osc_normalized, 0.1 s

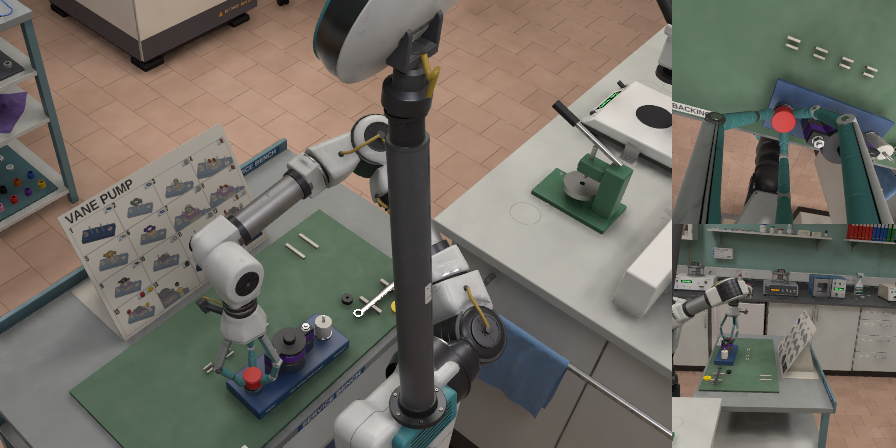R 371 47 83, -8 -3 -100, -20 -98 4, 31, tips 0 -23 199, 18 11 199, -19 11 199. Camera -281 596 1375, 45 -53 -72, -73 -68 5

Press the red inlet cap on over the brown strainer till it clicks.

[0.000, 0.000, 0.000, 0.002, -0.003, 0.000, 0.82, 0.000, 0.000, 0.000, 0.000, 0.000, 0.000, 0.000, 0.000, 0.000]
